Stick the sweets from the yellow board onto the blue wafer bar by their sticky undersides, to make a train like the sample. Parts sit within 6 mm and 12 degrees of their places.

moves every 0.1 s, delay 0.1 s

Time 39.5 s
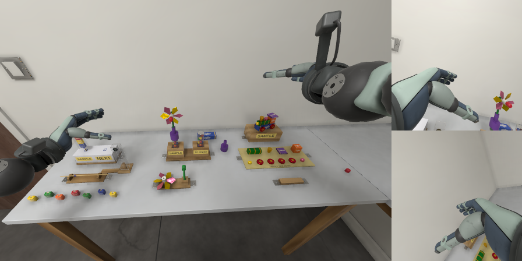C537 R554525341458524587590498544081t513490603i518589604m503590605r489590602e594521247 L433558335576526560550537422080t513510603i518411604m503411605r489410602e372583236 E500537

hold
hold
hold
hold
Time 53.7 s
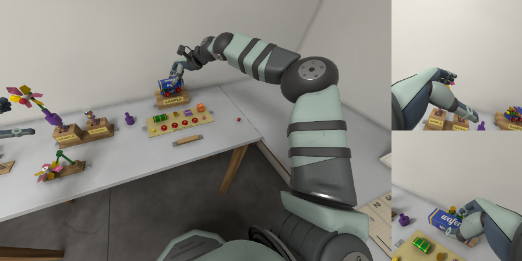C548 R476575385443579477463500593017t513519604i512559605m505538554r492535548e554538313 L400554307551526582574537443080t513510603i518411604m503411605r489410602e376579189 E480548

B493445501
B493452501
B495460501
B496470500
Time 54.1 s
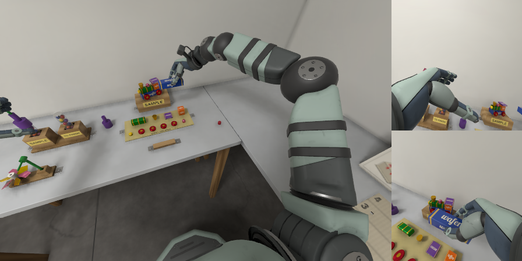C548 R476576385442579477463500593017t513519604i512559605m505538554r492535548e554538314 L400554307551526582574537443080t513510603i518411604m503411605r489410602e377579189 E480548

B497479500
B499489500
hold
hold
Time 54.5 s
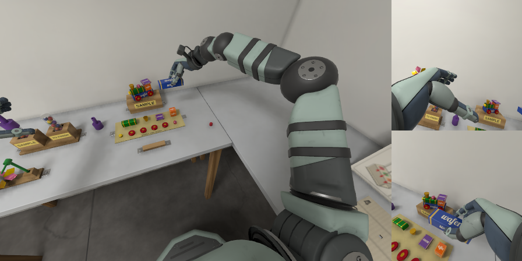C548 R476575385442579477463500593017t513519604i512559605m505538554r492535548e556538314 L400554307551526582574537443080t513510603i518411604m503411605r489410602e379579190 E480548

hold
hold
hold
hold
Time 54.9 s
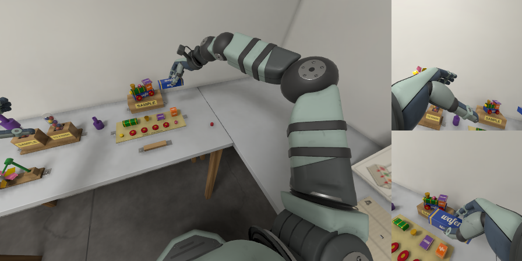C548 R476575385443579477463500593017t513519604i512559605m505538554r492535548e557538314 L400554307551526582574537443080t513510603i518411604m503411605r489410602e380579190 E480548

Rt499506499i501493499
hold
hold
hold
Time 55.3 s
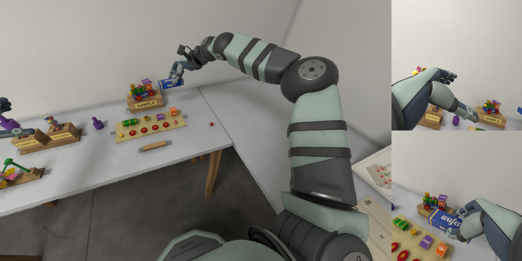C548 R476575385443579477463500593017t512519604i512559605m505538554r492535548e557538314 L400554307551526582574537443080t513510603i518411604m503411605r489410602e380579190 E480548

E510500
E533498
E560496
Rt502506499i501493498 E575495
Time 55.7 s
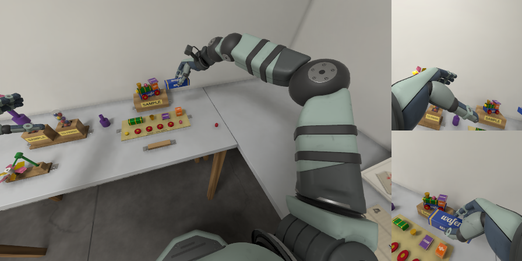C548 R488576386441579481470500595017t512519604i513559605m505538554r492535548e563538310 L406554314556526579570537438080t513510603i518411604m503411605r489410602e378579199 E484548

E568496
hold
hold
hold
